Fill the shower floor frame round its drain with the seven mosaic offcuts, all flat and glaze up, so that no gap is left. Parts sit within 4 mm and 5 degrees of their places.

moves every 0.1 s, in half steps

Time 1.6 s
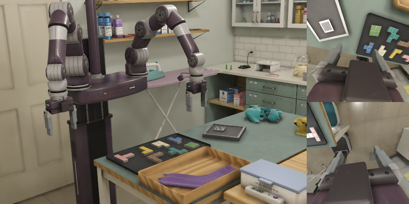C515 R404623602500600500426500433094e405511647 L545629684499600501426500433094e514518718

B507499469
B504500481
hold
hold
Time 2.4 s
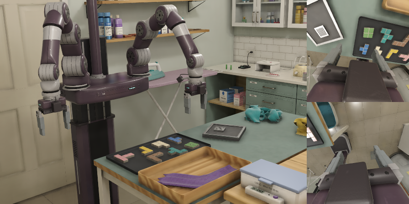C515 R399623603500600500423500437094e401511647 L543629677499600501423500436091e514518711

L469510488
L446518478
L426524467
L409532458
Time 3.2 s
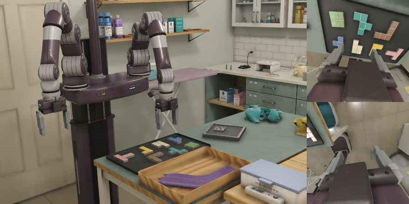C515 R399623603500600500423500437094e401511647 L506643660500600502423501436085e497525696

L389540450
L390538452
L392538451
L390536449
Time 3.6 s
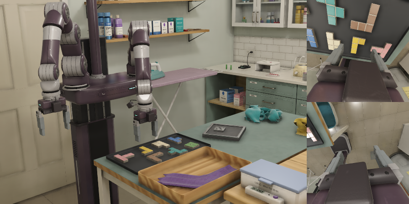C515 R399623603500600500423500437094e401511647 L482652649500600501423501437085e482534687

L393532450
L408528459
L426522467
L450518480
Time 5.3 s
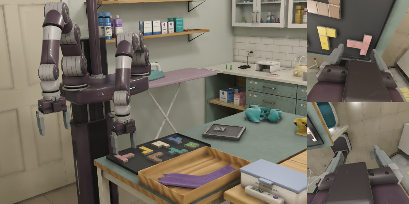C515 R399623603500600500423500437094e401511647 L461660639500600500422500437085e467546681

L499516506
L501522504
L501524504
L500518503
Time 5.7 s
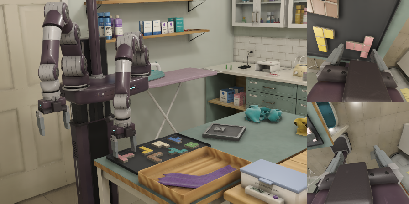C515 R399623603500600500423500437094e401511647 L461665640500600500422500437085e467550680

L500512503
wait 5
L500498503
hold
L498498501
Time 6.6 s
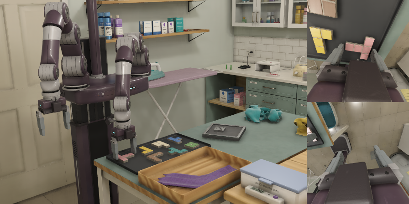C515 R399623603500600500423500437094e401511647 L461666640500600500422500437085e467552679

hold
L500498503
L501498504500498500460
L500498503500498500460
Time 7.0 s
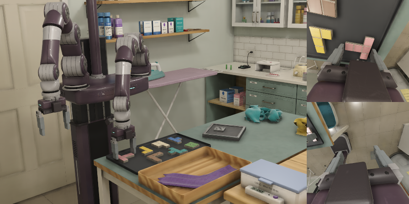C515 R399623603500600500423500437094e401511647 L461666640500600500423500436076e467552679

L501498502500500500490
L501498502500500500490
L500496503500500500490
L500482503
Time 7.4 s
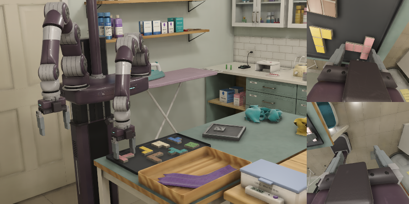C515 R399623603500600500423500437094e401511647 L461666640500600500423501436076e467552679

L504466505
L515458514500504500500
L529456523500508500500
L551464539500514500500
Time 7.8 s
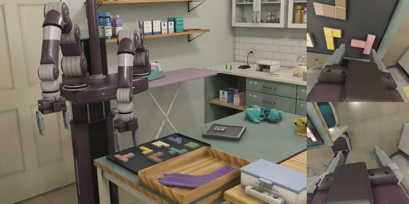C515 R399623603500600500423500437094e401511647 L466657643500600499420500440069e469543682

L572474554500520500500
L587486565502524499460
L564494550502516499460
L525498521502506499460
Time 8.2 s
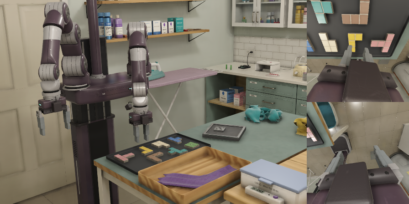C515 R399623603500600500423500437094e401511647 L480655653499600499413499451026e479536687

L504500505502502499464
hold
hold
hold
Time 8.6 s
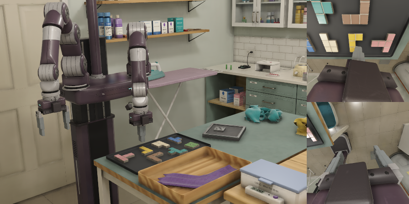C515 R399623603500600500423500437094e401511647 L480655653500600500412500452000e479536686

L460510472500490500540
L418522443500480500540
L413524440500478500540
L428520449498482501540
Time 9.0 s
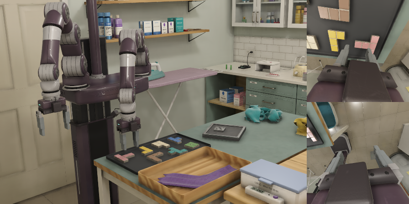C515 R399623603500600500423500437094e401511647 L465659642501600501420501441067e471543682

L457512472498488501534
hold
hold
hold
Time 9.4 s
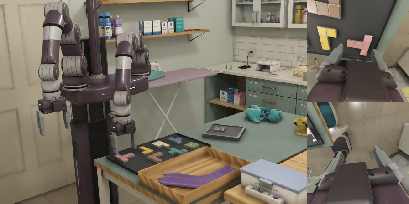C515 R399623603500600500423500437094e401511647 L462660640500600500422500438087e467547681

L501506502498500501500
L501516502
L501522504
L501522504
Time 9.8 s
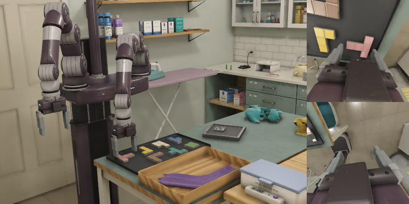C515 R399623603500600500423500437094e401511647 L462664640500600500422500438087e467549680

L500518503
L500512503
R500498503
L501500502
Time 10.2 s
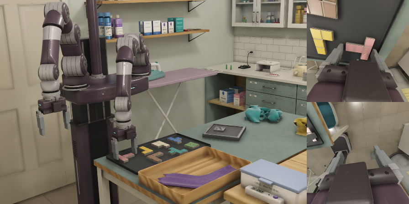C515 R399623603500600500423500437094e401511647 L462667640500600500422500438087e467552680

hold
hold
L500498503500498500460
L500498503500498500460
L500498503500500500460
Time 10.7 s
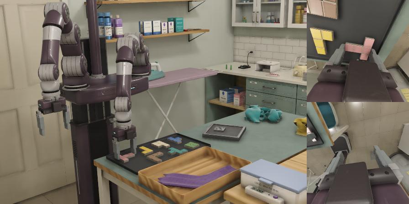C515 R399623603500600500423500437094e401511647 L462667640500600500422500437076e467552679

L500498503500500500490
L500494503500500500490
L501480502498500501490
L504466505
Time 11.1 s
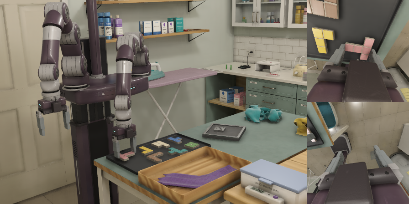C515 R399623603500600500423500437094e401511647 L462664640499600499422499437076e467550680

L515458514500504500500
L529456523502508499500
L550464538502514499500
L571472552500520500500
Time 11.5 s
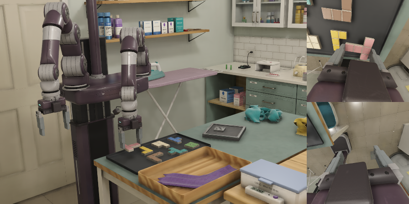C515 R399623603500600500423500437094e401511647 L470656646499600499417499444076e472541683

L591484567500524500500
L603496576500526497500
L607500578500528497500
L608498579502530499500
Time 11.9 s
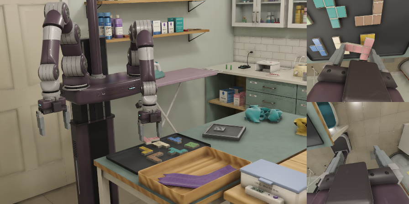C515 R399623603500600500423500437094e401511647 L492655661499600499407499462076e486534689

L609498581503530498500
L609500581502528496500
L608500579500528497500
L608500579500530497500
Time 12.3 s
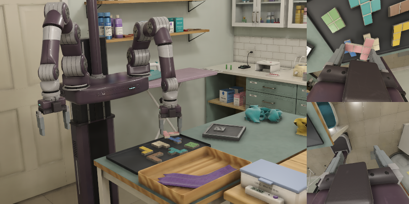C515 R399623603500600500423500437094e401511647 L516655678499600499401499484076e504532697

L608500579503530498500
L608500579503528498500
L611500580500528497500
L609500581500528497500
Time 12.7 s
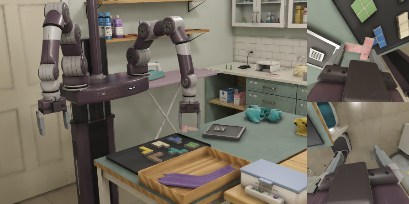C515 R399623603500600500423500437094e401511646 L539655694499600499400499506076e521532710

L608500582503528498500
L609498581503530498500
L608498579502530496500
L605500579500528497500
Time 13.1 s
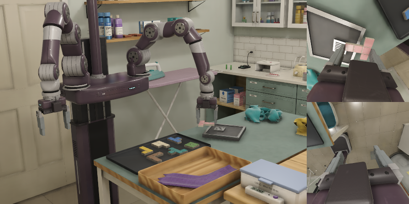C515 R399623603500600500423500437094e401511647 L563655711499600499404499528076e534535723

L591506570502524499500
L573512555502518499500
L550514538500512497500
L531514522500508497500
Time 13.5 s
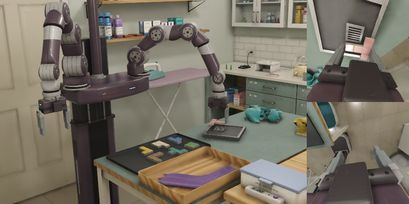C515 R399623603500600500423500437094e401511647 L577658721499600499408500540076e542541732

L513508511
L504502505502502499500
hold
hold
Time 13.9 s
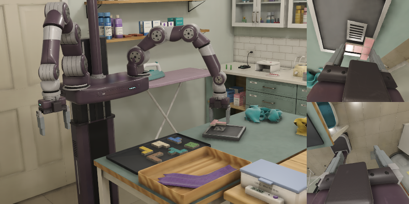C515 R399623603500600500423500437094e401511647 L578659722500600500409500541076e544542733

hold
hold
L497498500
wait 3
L498500501
L497504500
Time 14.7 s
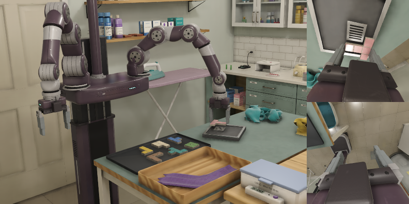C515 R399623603500600500423500437094e401511647 L578659721499600500409500541076e544542733

L498508497
L498508497
L499508498499500498500
L500506500
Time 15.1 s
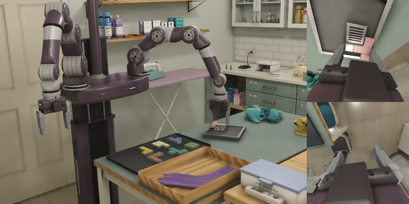C515 R399623603500600500423500437094e401511647 L578662721500600500409500541076e544544732

L499502498
L500502497
L499504498
L498506501
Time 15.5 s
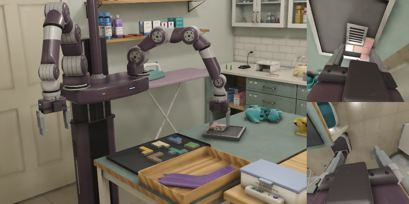C515 R399623603500600500423500437094e401511647 L578663720500600500409500541076e544545732

L498508501
L498506501
L498498501
hold
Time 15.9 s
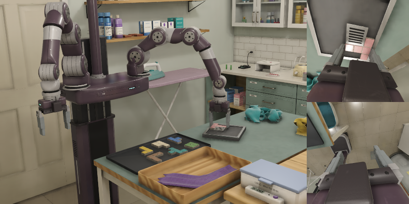C515 R399623603500600500423500437094e401511646 L578664720500600499409500541076e545546732

hold
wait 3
L498498501500500500514
L498498501500500500508
hold
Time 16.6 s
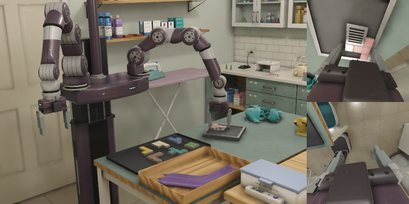C515 R399623603500600500423500437094e401511647 L578664720500600500409500541084e545546732

L498490501
L497476502
L489466496500498500500
L478462484500494500500
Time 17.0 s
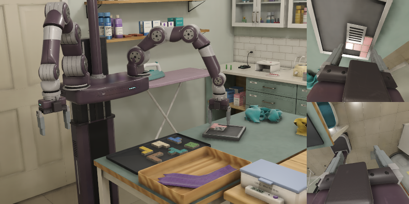C515 R399623603500600500423500437094e401511647 L577659720500600500408500540084e543542732

L460474470500486500500
L441488457500480500500
L424496441498474501500
L412498431498470501500
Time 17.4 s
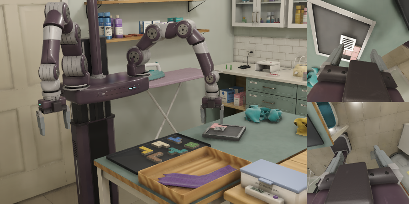C515 R399623603500600500423500437094e401511647 L565656710501600500404501526084e536536725

L407500427498468501500
L404500427500468503500
L405498428500468503500
L404498427498468501500
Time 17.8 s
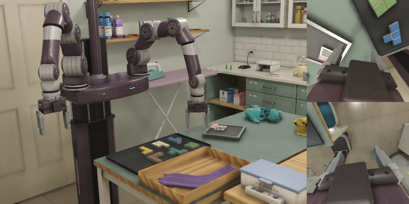C515 R399623603500600500423500437094e401511647 L545656694500600501400500502084e525534712

L405498426497468502500
L404500427497468502500
L404500427498466501500
L403500425500466503500
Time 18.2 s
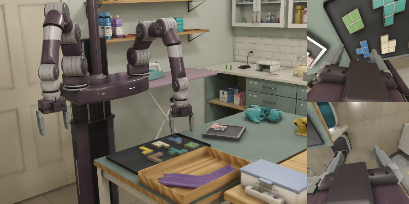C515 R399623603500600500423500437094e401511647 L524656678501600500403501477084e510533700

L403498425498468504500
L404498427497468502500
L404498427497466502500
L405500428497468502500
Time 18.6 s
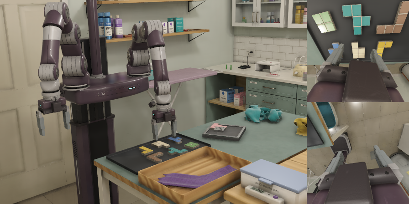C515 R399623603500600500423500437094e401511647 L503656662501600500412501453084e495535691

L417506435498472504500
L432514448500476503500
L450518462498482501500
L468518477497490502500
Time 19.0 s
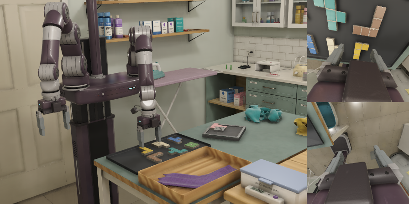C515 R399623603500600500423500437094e401511647 L488659650501600501422501438084e484541685

L484512489
L496504498498498501500
L500498500
hold
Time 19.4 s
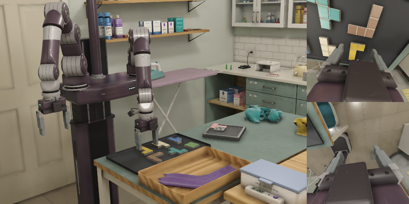C515 R399623603500600500423500437094e401511647 L486660649500600500423500436084e483542684

hold
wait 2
L502498503
hold
hold
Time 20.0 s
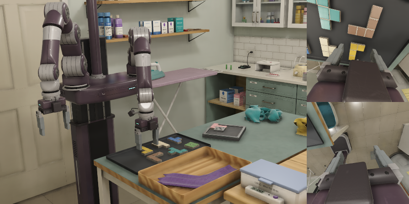C515 R399623603500600500423500437094e401511647 L486660649500600500423500436084e483542684

L501508504500500500481
L501518504
L501522502
L501524502
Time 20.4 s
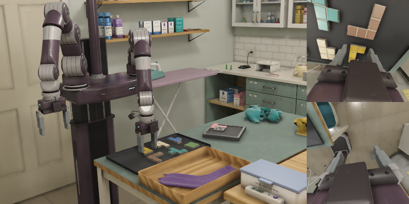C515 R399623603500600500423500437094e401511647 L486664649500600500423500436065e483545683

L501518504
L501512504
hold
hold
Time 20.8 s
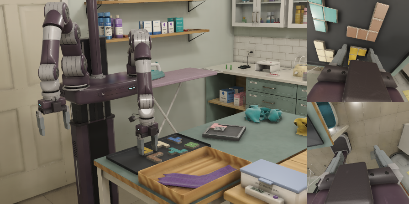C515 R399623603500600500423500437094e401511647 L486667649500600500423500436065e484548682

hold
L500500503500500500460
L500500503500500500460
L501498502500500500460
L501498502500500500490
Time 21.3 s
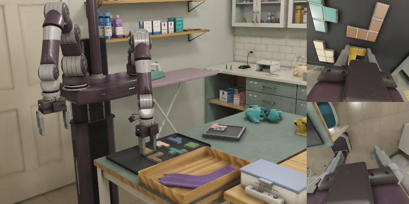C515 R399623603500600500423500437094e401511647 L486667649500600500423500436050e484548682

L500490503500500500490
L500474503500500500490
L508460507
L522454516500498500500
